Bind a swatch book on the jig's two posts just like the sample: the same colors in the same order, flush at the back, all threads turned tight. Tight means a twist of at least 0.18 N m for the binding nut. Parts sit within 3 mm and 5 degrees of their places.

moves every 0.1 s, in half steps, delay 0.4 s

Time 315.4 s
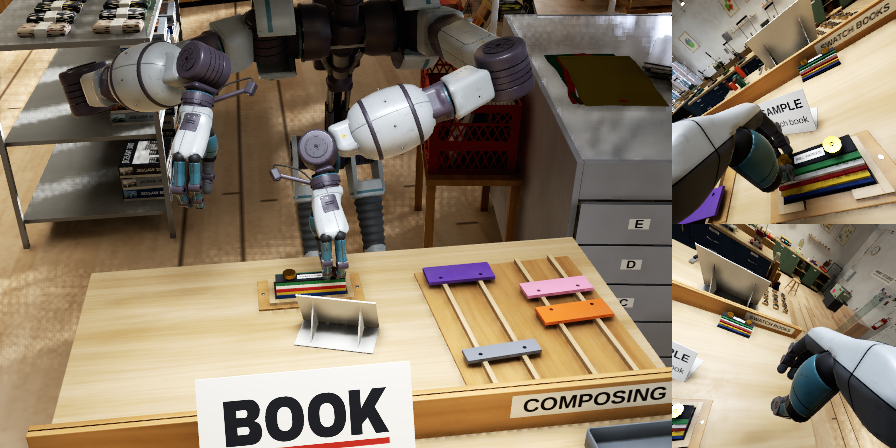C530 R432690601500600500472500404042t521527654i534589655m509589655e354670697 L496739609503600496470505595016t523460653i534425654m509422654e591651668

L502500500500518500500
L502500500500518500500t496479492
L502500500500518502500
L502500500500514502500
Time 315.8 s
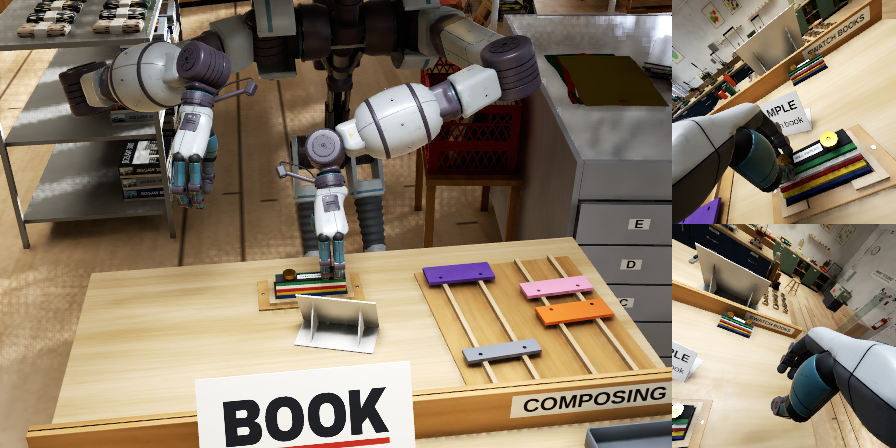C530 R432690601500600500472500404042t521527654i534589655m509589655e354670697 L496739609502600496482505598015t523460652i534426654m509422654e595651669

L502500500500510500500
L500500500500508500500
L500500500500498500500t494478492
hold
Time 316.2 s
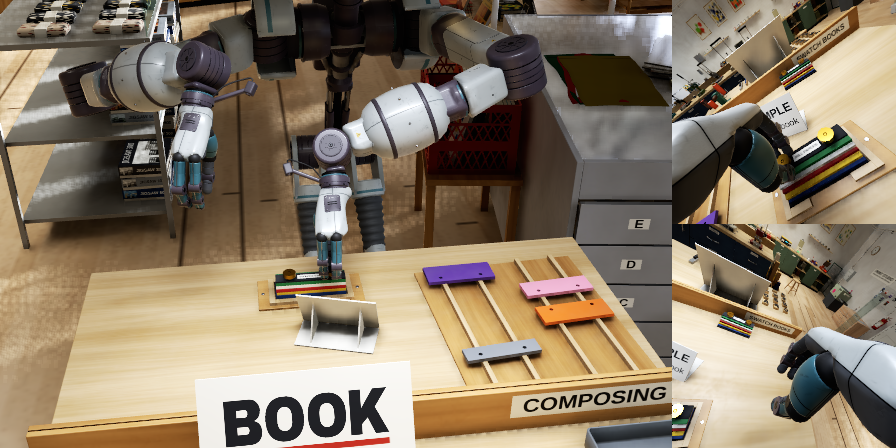C530 R432690601500600500472500404042t521527654i534589655m509589655e354670697 L496739609501600495493505600016t524460652i533425655m509422654e599651671

hold
hold
hold
Lt496486496i499508498m500507498
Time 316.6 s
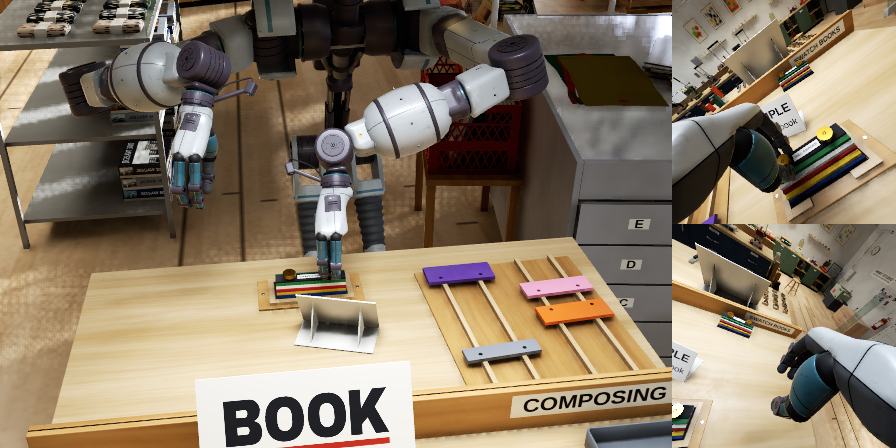C530 R432690601500600500472500404042t521527654i534589655m509589655e354670697 L496739609502600495494505600016t523460652i533425655m509422654e600651671

Lt499497499i500502499m500502499
Lt500501500i500499500m500499500
hold
Lt499500500i500498500m500499500
Lt499501500m500499500
Lt499503500i500496500m500496500
Lt498509500i500490500m500492500
Lt498510500i500491500
Lt499506500m500497500
Lt499501500
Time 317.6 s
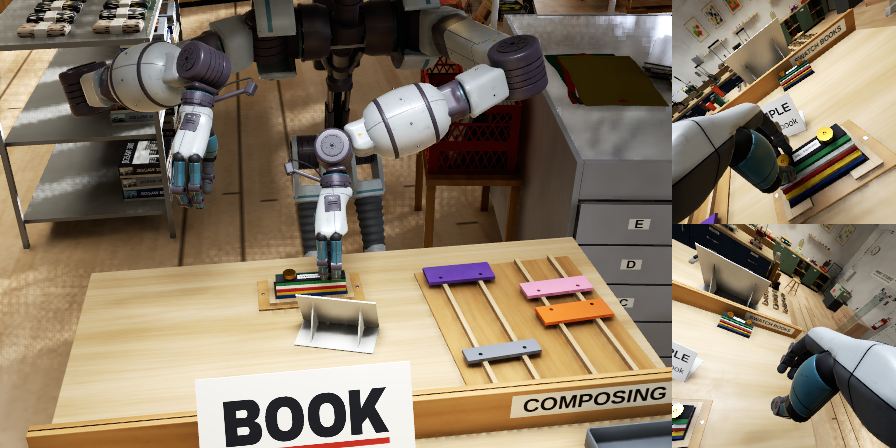C530 R432690601500600500472500404042t521527654i534589655m509589655e354670697 L496739609502600495494505600021t524462653i534423655m509420654e599651671

hold
hold
hold
L500494500500492502500
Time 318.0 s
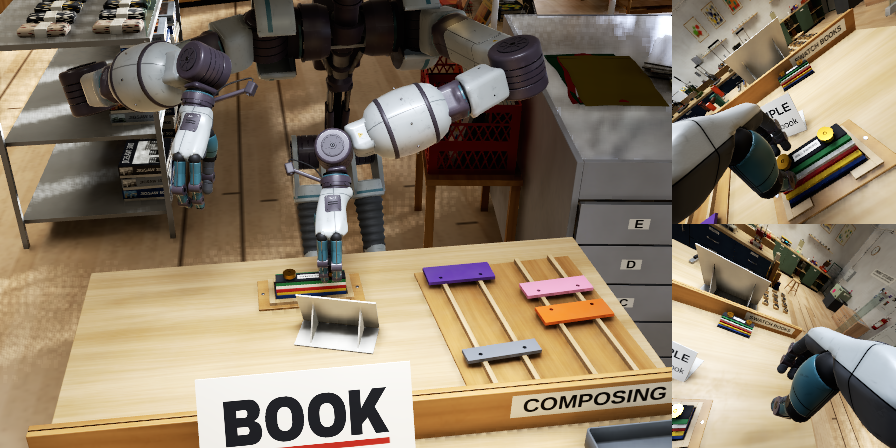C530 R432690601500600500472500404042t521527654i534589655m509589655e354670697 L496739609502600495494505600038t522472653i534413655m509413654e599651671

L500488500500482502500
L500492500500476502500
L500500500502476500500e478500492
hold
L500500500500494500500
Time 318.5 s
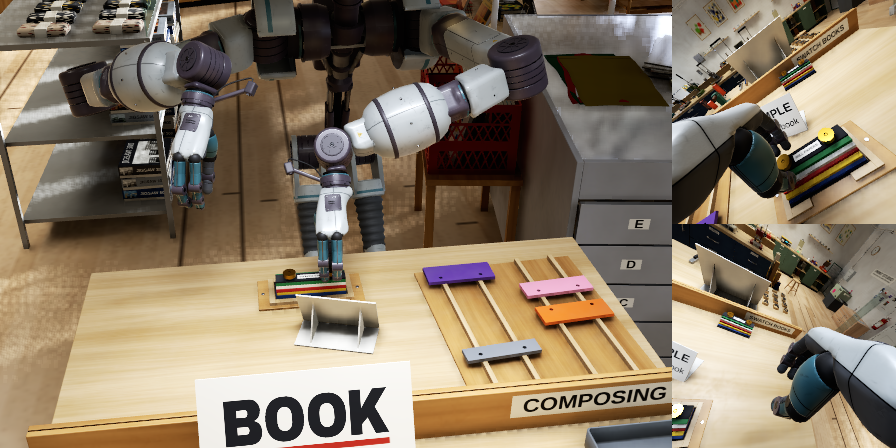C530 R432690601500600500472500404042t521527654i534589655m509589655e354670697 L496738609501600495491505599037t521471653i534413655m509413654e599651671

hold
hold
hold
hold
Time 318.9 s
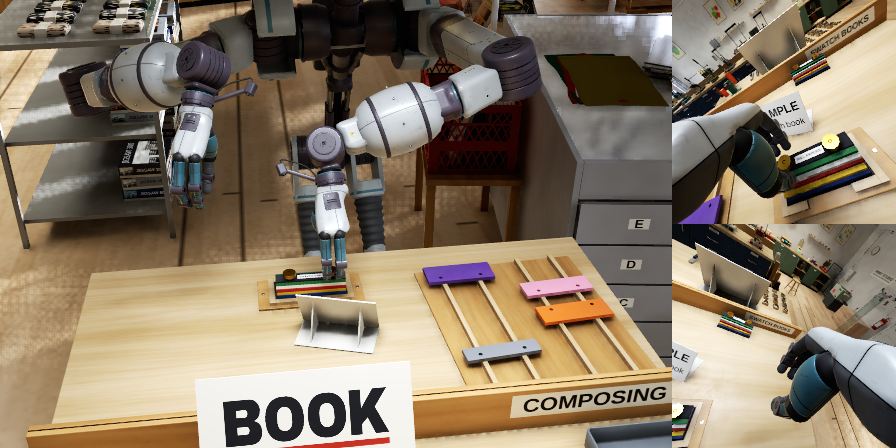C530 R432690601500600500472500404042t521527654i534589655m509589655e354670697 L496738609501600496478504597037t521471653i534413655m509413654e596651670

hold
L500504500t500497500i500504500m501503500
L502506500t500496500i500505500m501504500
L502506502t500496500i500505500m500504500
Lt500496500i500505500m500505500
Li500505500m500504500
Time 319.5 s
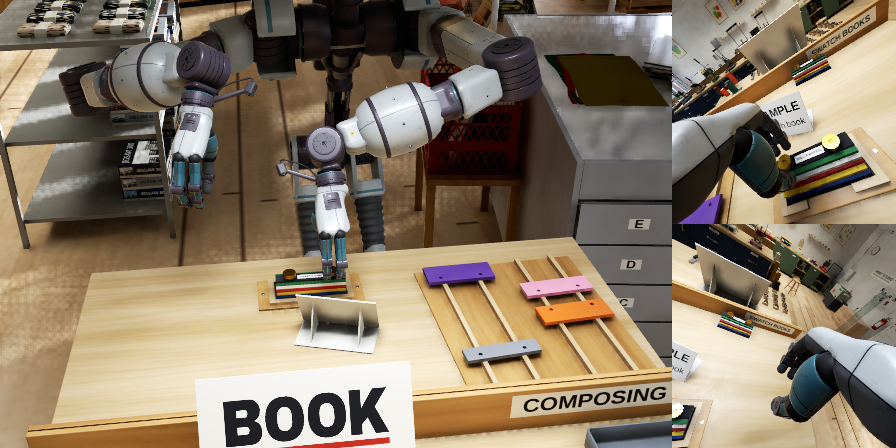C530 R432690601500600500472500404042t521527654i534589655m509589655e354670697 L496738609501600496477504597037t521471653i534413655m509414654e596651670

Lt500497500i500505500m500504500
Lt500497500i500505500m500499500
L500500500t500497500i500501500m500499500
Lt500496500
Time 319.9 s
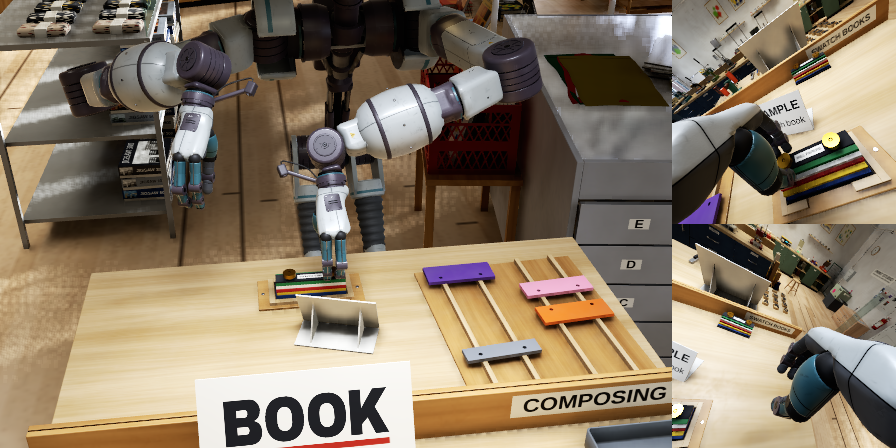C530 R432690601500600500472500404042t521527654i534589655m509589655e354670697 L496739609501600496477504597026t522466653i534419655m509419654e596652670

Lt500498499i499504499m500502499
Lt500492498i499507498m500505498
L500500500500504500500t501491497i499508498m499506498
L500500500500510500500t501489497i499508498
L500500500500516500500t501487496i499509497m499506498
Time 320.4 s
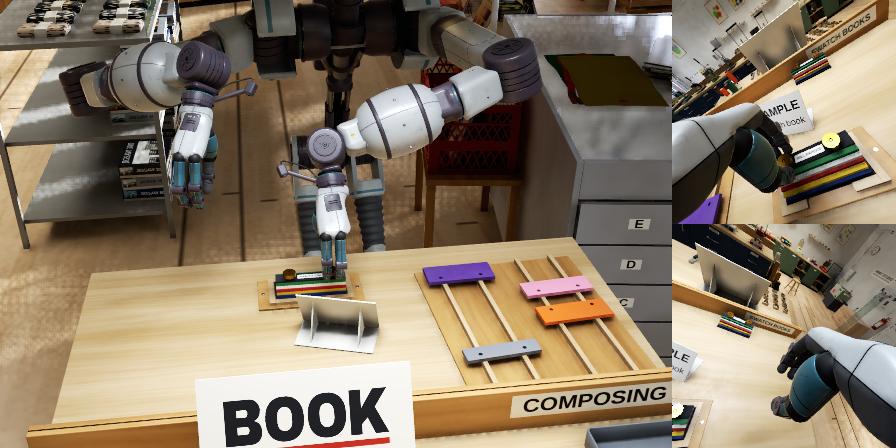C530 R432690601500600500472500404042t521527654i534589655m509589655e354670697 L496739609501600496477504597021t522462653i534422655m509419654e596652670

L502500500500518500500t501485496i498510497m500506498
L502500500500518500500t501482495i498511497m500507498
L502500500500518500500t500480493i498512496m500508497
L502500500500518500500t500477492i498514495m500509496
L502500500500518500500
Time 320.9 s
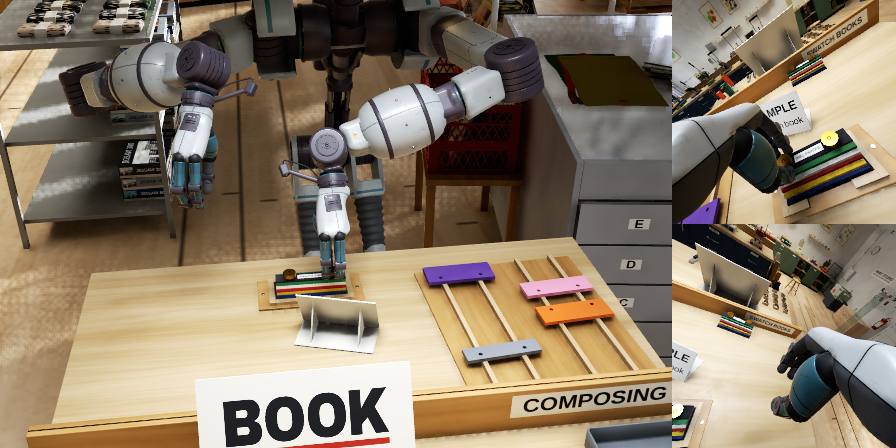C530 R432690601500600500472500404042t521527654i534589655m509589655e354670697 L496739609501600496483504599018t522461652i534424655m508422653e598652670

L502500500500518500500m500508497
L500500500500518502500t498478492
L500500502500516502500
L500500500500496500500
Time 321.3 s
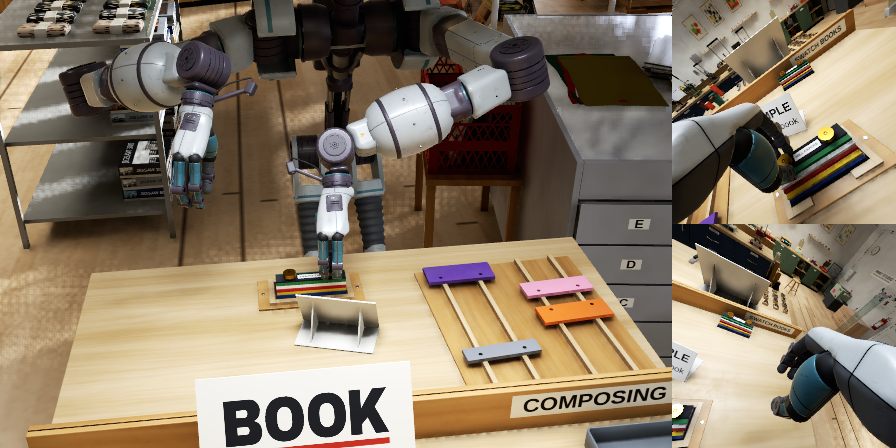C530 R432690601500600500472500404042t521527654i534589655m509589655e354670697 L497739609500600496496504600017t524461652i534424655m509423653e601652672

hold
Lt495479492m500507497
hold
hold
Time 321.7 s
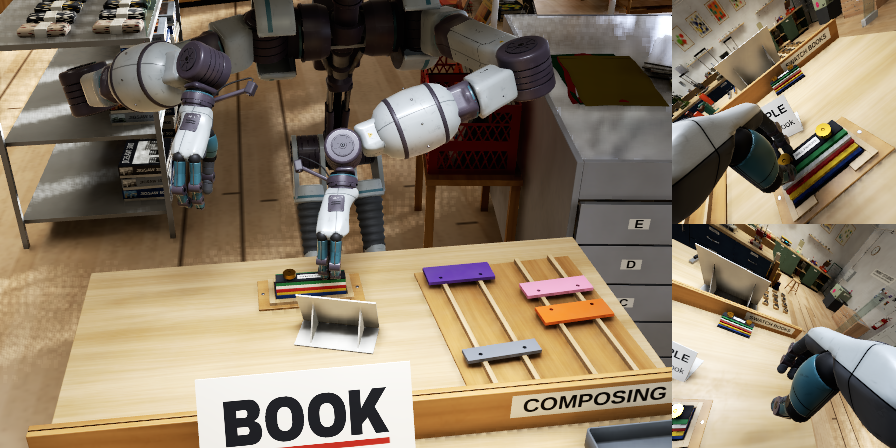C530 R433690601500600500472500404042t521527654i534589655m509589655e354670697 L497739609499600495506505600017t526461652i534422655m509424653e604652673

Lt497486496i498510497m500505498
Lt499497499i500502499m500501499
Lt500501500i500499500m500499500
hold
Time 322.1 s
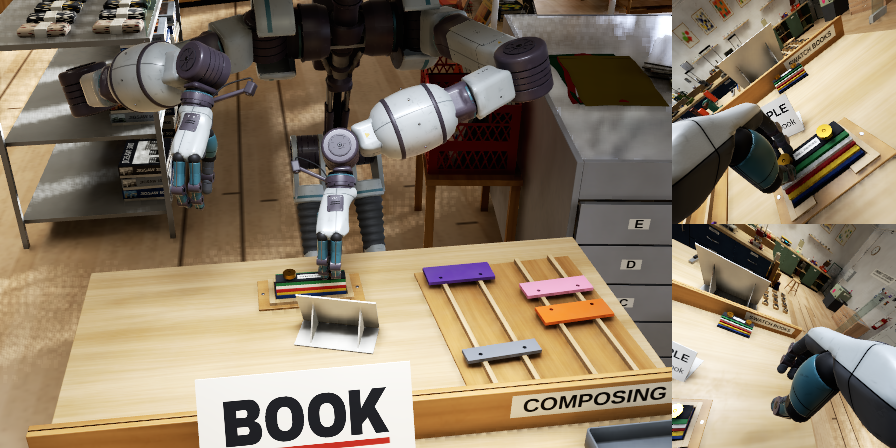C530 R432690601500600500472500404042t521527654i534589655m509589655e354670697 L497739609500600495502505600017t525461652i534423655m509423653e603653672

Li500499500m500499500
Lt500501500i500499500m500499500
Lt500503500i500496500m500496500
Lt498508500i499490499m500491500
Lt497509501i499492500m500493501
Lt497505501
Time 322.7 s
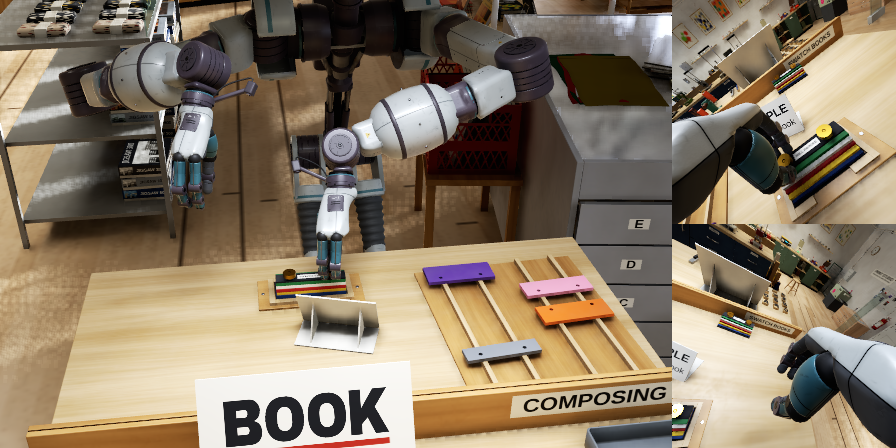C530 R432690601500600500472500404042t521527654i534589655m509589655e354670697 L497739609500600495502505600021t525463652i534421655m509421654e603653672

Li500499500
Li500501500
Lt499499500
hold
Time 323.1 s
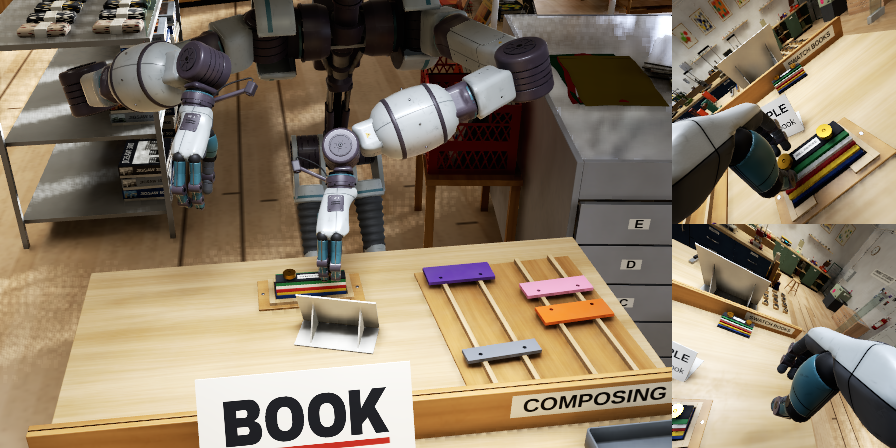C530 R432690601500600500472500404042t521527654i534589655m509589655e354670697 L497739609500600495502504600037t523471653i534413655m509414654e603653672

hold
L500492500500490500500
L500486500500478500500e478490492
L498486500500464500500e463490487
L496492501500452500500e452500482
L496500501500446498500e443510480
L496506501500446498500
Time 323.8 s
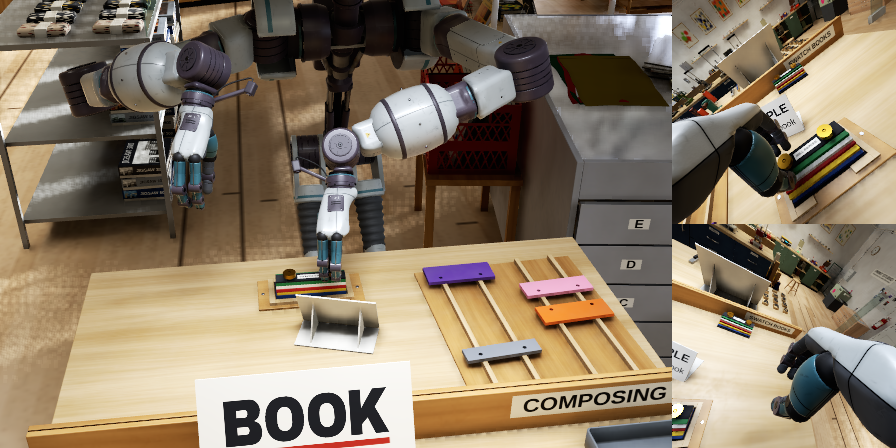C530 R433690601500600500472500404042t521527654i534589655m509589655e354670697 L497739609500600496500504600037t521471653i533413655m509413655e603652672

L498508500500456498500
L500508498500468498500
L500504500500484498500
hold
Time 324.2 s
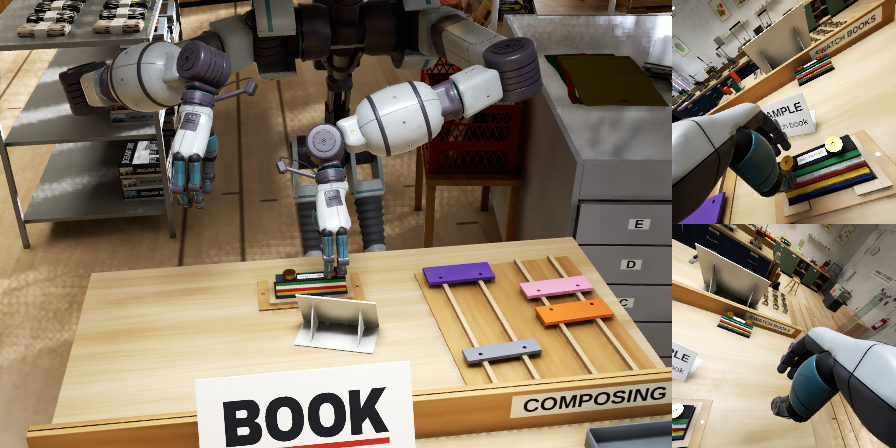C530 R432690601500600500472500404042t521527654i534589655m509589655e354670697 L497736609501600496470504595037t521471653i533413655m509413655e595652669

hold
L500500500500500500500
hold
hold
